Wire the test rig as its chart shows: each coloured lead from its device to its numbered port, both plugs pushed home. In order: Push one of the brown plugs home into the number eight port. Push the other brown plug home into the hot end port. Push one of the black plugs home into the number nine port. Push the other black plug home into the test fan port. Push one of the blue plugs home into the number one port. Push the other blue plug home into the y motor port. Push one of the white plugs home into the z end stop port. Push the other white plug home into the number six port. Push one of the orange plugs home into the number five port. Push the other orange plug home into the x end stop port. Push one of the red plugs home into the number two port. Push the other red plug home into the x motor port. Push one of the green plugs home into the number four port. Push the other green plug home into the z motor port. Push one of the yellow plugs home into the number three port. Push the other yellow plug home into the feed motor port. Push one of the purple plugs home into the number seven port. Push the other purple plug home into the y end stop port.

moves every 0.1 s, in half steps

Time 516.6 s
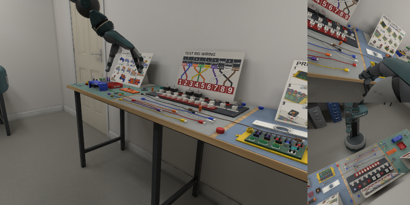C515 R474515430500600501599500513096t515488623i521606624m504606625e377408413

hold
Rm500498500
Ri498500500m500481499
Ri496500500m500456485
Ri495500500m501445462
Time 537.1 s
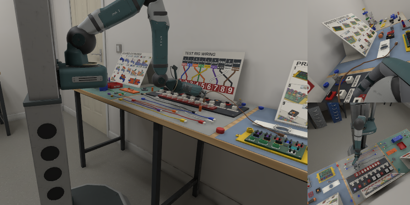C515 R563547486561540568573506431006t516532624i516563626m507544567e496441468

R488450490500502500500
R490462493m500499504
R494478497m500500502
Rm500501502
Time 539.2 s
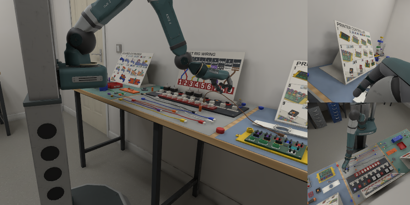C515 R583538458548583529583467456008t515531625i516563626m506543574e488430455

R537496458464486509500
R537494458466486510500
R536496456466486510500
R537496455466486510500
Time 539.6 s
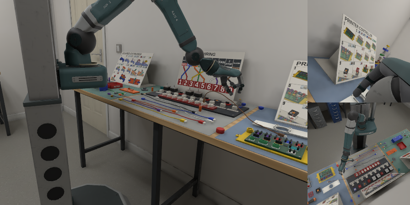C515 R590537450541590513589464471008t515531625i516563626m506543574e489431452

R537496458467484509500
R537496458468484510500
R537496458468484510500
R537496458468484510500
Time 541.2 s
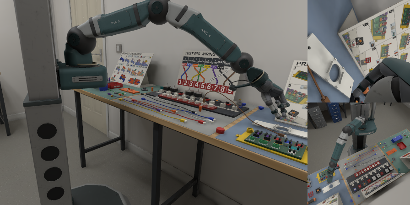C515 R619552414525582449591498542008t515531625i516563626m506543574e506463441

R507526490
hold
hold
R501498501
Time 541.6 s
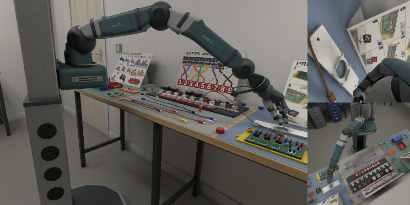C515 R620555413526581447590500544008t515531625i516563626m506543574e507467441

hold
hold
R499528501t500499500
R497554503
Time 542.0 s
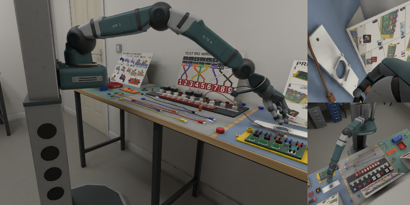C515 R621556413526581447590500544008t515531625i516563626m506543574e507468441

R497566503
R499554501
R499530501
R500512500
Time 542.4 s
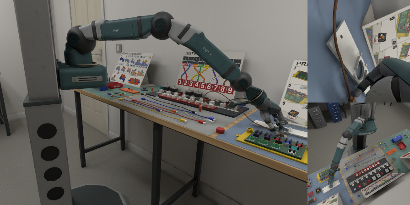C515 R620567413526581447590500544008t515530625i516563625m506543574e509475440

hold
hold
Rt501507499i500496500
Rt501507500
Ri500495500
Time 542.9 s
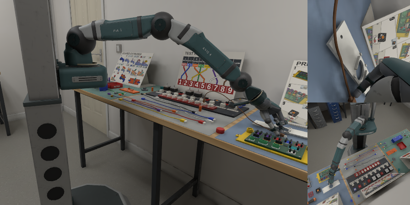C515 R620567413526581447590499544004t515534624i515561626m506543574e509475441

Rt501505500i501494500
Rt501506500i501493500
Ri501492499
Rt500504499i501494498
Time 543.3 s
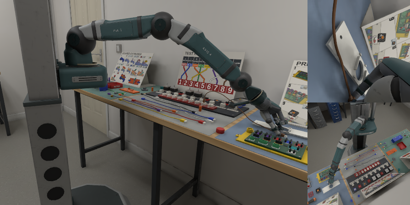C515 R620566414527581447590499544000t515537625i515559627m506543574e509475441

Rt501508497i502490496m500500498
Rt502513494i503485494m501500497
hold
R496502498t501513496i502484495m500500497
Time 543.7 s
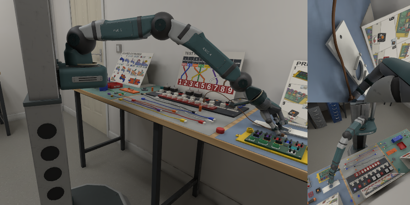C515 R621566413527581447590499544000t515538624i516558626m507543572e509475441

R496482498m500500497
R499456499t501513496m500500497
R500424500t501512496i502488495m500500497
R499412501t501508497i501492497m500500497
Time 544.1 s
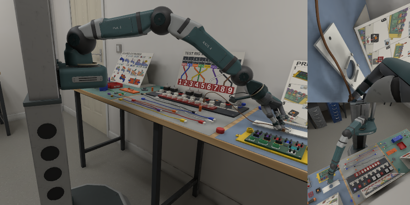C515 R620559413526581447590500544000t515537625i516557626m507544568e508469441

R500410500t501507498i501493498m500500497
R500418500m500501498
R500432500
R500450500
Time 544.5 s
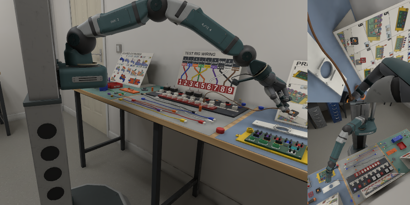C515 R620542413526581447590500544000t515537625i516557626m507544565e504458441

R500472500
hold
hold
hold
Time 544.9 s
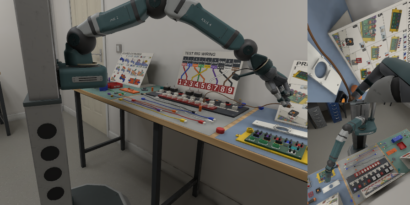C515 R620539413526581448590500544000t515537625i516557626m507545565e504456442

hold
hold
R498498510506504497500
R496496522514510495500
R493496534523516492500
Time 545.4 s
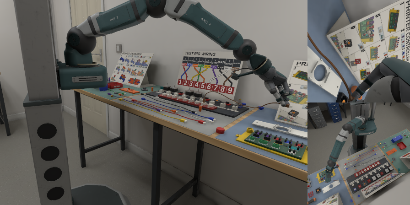C515 R620538416526583450591496541000t515537625i516557626m506545565e503455442

R491498538527520491500
R491496541529520490500
R491494544530520488500
R490496545532520490500
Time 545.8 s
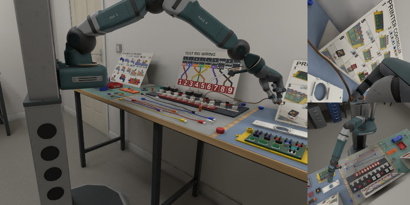C515 R618538424525590464595483526000t515537625i516557626m506545565e502451445

R491496544532520490500
R491498544533520491500
R491496544533520491500
R490498545533518491500
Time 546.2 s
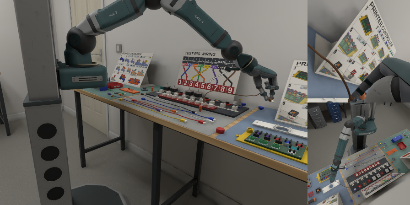C515 R616537434527594482596474507000t515537625i516557626m507545565e500447448

R490498545533518491500
R491496544533518491500
R491498544533518491500
R488498543531518493500
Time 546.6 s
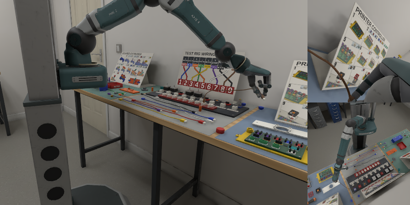C515 R614537443531595500594469487000t515537625i516557626m506545565e499444450

R488498543533518491500
R490498545534516493500
R490500545534516493500
R491498544534516493500
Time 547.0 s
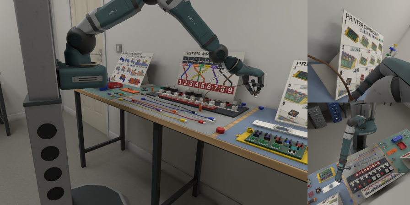C515 R612536453537591518590470468000t515537625i516557626m506545565e498442453

R491498544534516493500
R490500545534516496500
R490502545534514496500
R488504543536514494500
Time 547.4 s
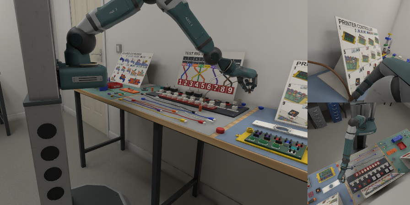C515 R610536462543583534584476452000t515537625i516557626m506545565e497441456

R490508545536514494500
R490518545536514494500
R490526545535512497500
R488538543533512497500
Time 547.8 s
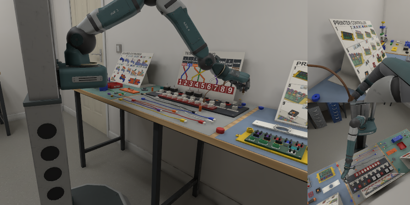C515 R608538470549573548579486440000t515537625i516557626m506545565e498442460

R491544538530510497500
R493546531526508498500
R495540524520506498500
R497524514511504498500
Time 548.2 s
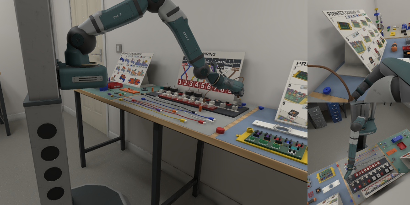C515 R606547478554561558574498433000t515537625i516557626m506545565e501448462

hold
hold
Rt502507498m500500501
hold
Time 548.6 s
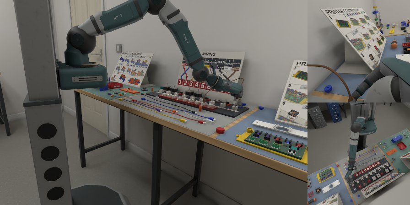C515 R606548479555559559573499432000t515537625i516557626m507545565e502450463

hold
hold
hold
R498506504507502496500
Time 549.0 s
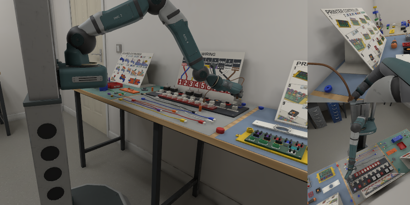C515 R606548479555559559573499432000t516537625i516557626m507545566e502450463

R497514508513504491500
R497522511518506487500
R497524511518506487500
R497532508515504489500
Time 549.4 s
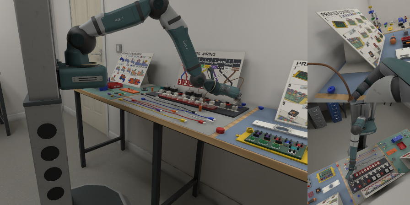C515 R606552481561548562571501429000t516537625i516557626m507545566e504455464

R498538504509502492500
R499528501
hold
R500500500
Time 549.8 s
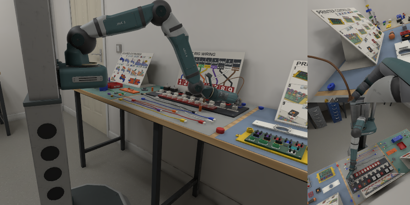C515 R606556482564544564570502429000t516537625i516557626m507545566e506460464

hold
hold
hold
hold
hold
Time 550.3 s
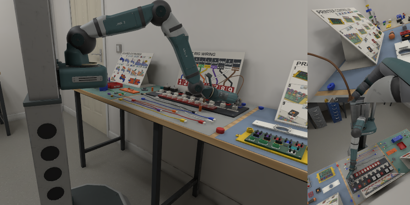C515 R606557482563544564570502429000t516537625i516557626m507545566e506460464

R500502500497498500500
R500504500
R500508500
R501510501
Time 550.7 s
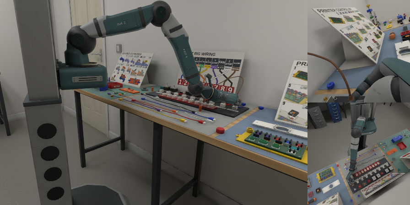C515 R606558482563545563571501429000t516537625i516557626m507545566e507461464

R500510500
R499508501499500501500t500508498i501491497
Rt500509497i502490496m500500499
Rt500510497i502489496m500500498
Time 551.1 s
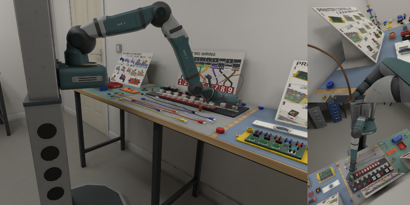C515 R605558482563545563571500429000t516537625i516557626m507545566e507461464

Rt500512496i502488496
R501504501500500500500t500513496i502487496m500500498
Rt500514495i502486495
hold
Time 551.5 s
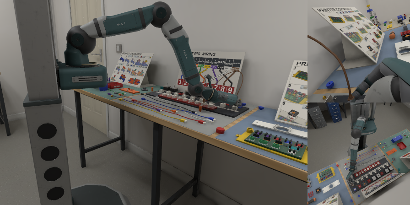C515 R606558482563545563571500429000t516538625i516557626m507545563e507462464

hold
hold
R503508506
R507510510t500520492i504479491
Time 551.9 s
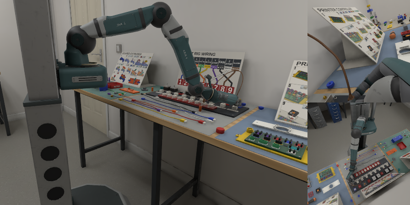C515 R606558482563544563571500429000t516538624i516557626m507545563e507462465

R507512510t501527488i505472486
R504514507
R497516503t501527488
R493516498
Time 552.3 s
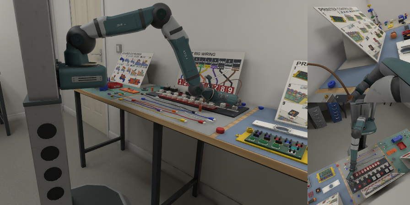C515 R606559483563544564571500430000t517538624i517556626m507545563e507463465

R494518497
R499518501500500503500
R503518506
R505518509
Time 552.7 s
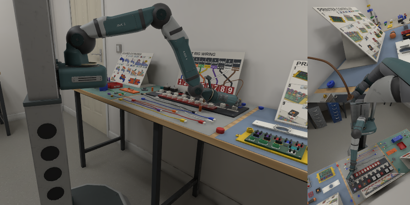C515 R606559483563544564571500429000t517538624i518556626m507545563e507463465

R505520509
R503522506
R497522503
R493522498
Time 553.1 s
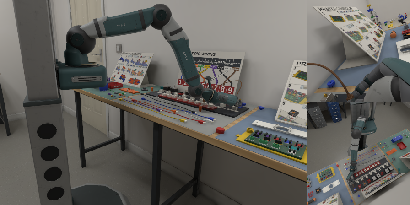C515 R606560483563544564571500430000t517538624i518556626m507545563e508464465

R494522500
R497522503
R500524506t501527487i504472486
R501524507
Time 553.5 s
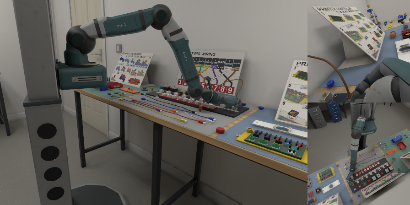C515 R606560483564543564571500429000t519539624i517557626m507545563e508464465

hold
R500520506
R501514504
R501506504
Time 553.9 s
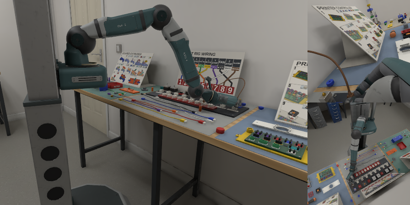C515 R606561483563544564571500429000t520540623i516558626m507545563e508464465

R501504504
hold
hold
hold
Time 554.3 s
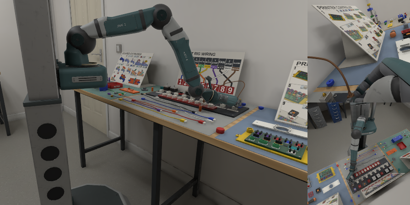C515 R606560483563545564571500430000t519540624i516558626m507545563e508464465

Rt500513495i503484494
Rt501500500i500499500
Rt500498500i500502500
Rt499496500i499504500
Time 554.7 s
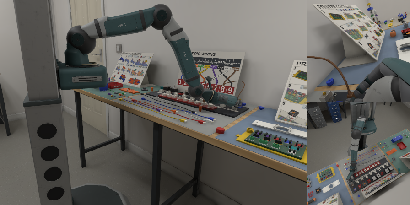C515 R606561483563545564571501430000t520538624i516561627m507545563e508464465

Rt498492500i499506499m500500502
Rt496492500m500499505
Ri500502499m500499504
Rm500499507
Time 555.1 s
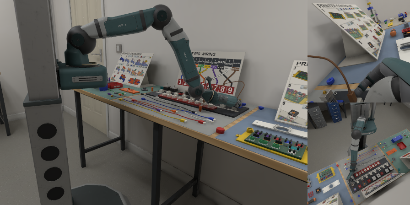C515 R606561484563545564571501430009t516530624i515565625m507544568e508464465

Rt499499501i500499500
Rt499500501i500499500m500500505
hold
Rm499500502
R500494500
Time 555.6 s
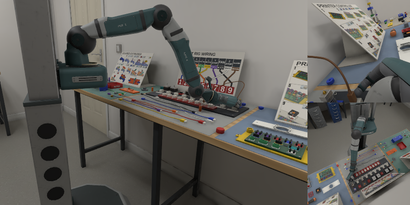C515 R606561483563545564571501430009t515530625i515564625m506543573e508464465

R503482500
R504472502
R504470502
R501478501
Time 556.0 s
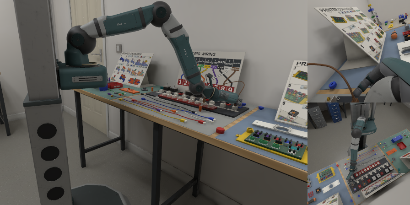C515 R607556484563545564571501430009t515530625i515564625m506543574e506460465

R501488501
hold
hold
hold
Rt499506500i500495500
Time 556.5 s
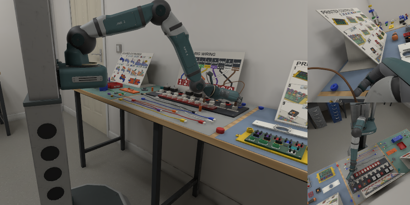C515 R607555484563545564571501430009t515530625i515564625m506543574e506459465

hold
Rt500506500i500495500
Rt501506500i501494500
Rt500506500
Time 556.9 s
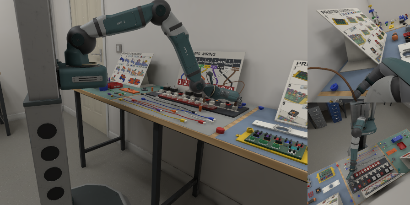C515 R607555484563545564571501430000t515537625i516558626m506543574e506459465

Rt500506500i501494500
Rt500507500i501494500
Ri501493499
Rt500507499i501492498
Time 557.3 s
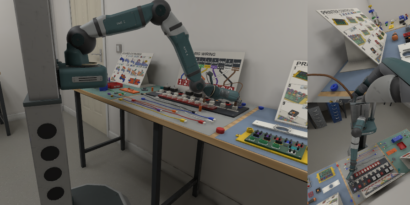C515 R607555484563545564571501430000t515541626i517555627m506543574e506459465

R500502500t500508497i501491497
Rt501512496i502487496m501501498
Rt501516494i503484494m501500497
R500506500t501516495m500500497
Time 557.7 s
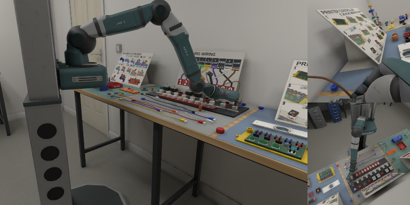C515 R607555484563545564571501430000t516541626i517553626m506544572e506459465

R497516500m500500497
R496524501m500500497
R496532501m500500497
R494536503499500501500m500500497
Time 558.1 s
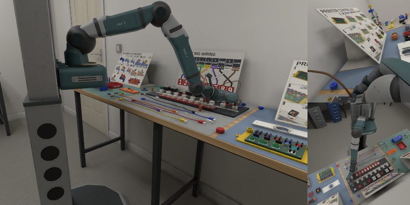C515 R606557484563544564571500430000t518542626i519553626m506543569e507462465

R493540501m500500497
R494542500m500500497
R496540501m500500497
R499532501
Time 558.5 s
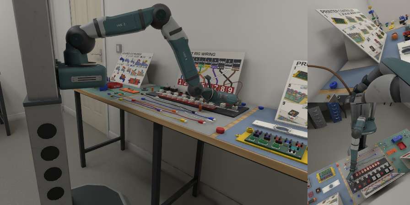C515 R606558484564542564571499430000t521543626i520555627m506544565e508464465

R500520500m500501498
R503510500
R504500499
R504498499
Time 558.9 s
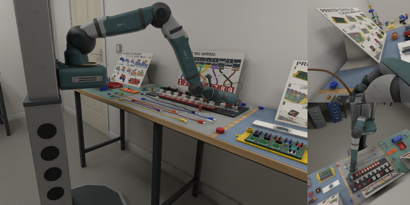C515 R606557484563544564571500430000t520543626i520555627m506544563e507462465

R504500499m500501500
hold
hold
R503500497t497514495
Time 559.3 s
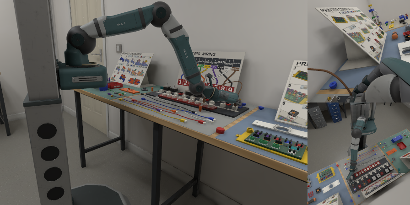C515 R607557484563545564571500430000t520543626i519555627m506545563e507461465

R504500496t496507497i499490496m500499503
Rt496496499i498501499m500500506
R499498496t496489499i497508499m500498509
R485484484500502500500t496489499i498509499m500499508
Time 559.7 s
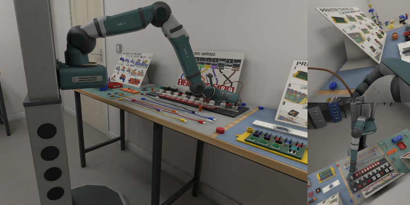C515 R607557483563545564571500430000t518538625i517556626m506544569e507461465

R471466472500504500500t497490498i498508499
R466442469500504500500t499496499i499503500
R468430475500504500500t500499500m500500501
R475434482
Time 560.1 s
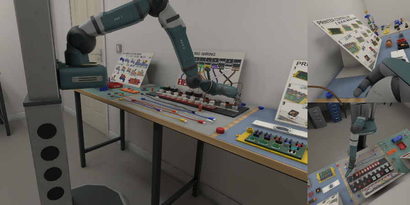C515 R601547477565545562569500428009t515530624i515563625m506544574e502450462

R483450488500502500500
R492472494t500501500
R499490499
hold
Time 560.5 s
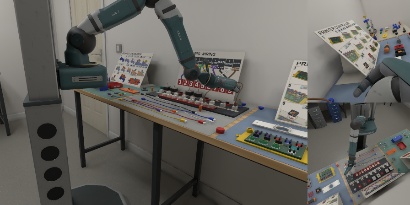C515 R599540476565545561568500427008t515531624i515563625m506543574e498444461

hold
R486498499493498504500
R470496497484494509500
R459494497477490513500
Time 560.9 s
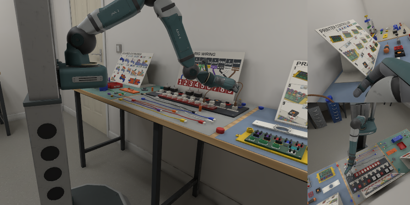C515 R596540475563550560570498428008t515531624i515563625m506543574e497441461

R453492497473488514500
R449492495471486516500
R446492495470484517500
R446492498470484517500
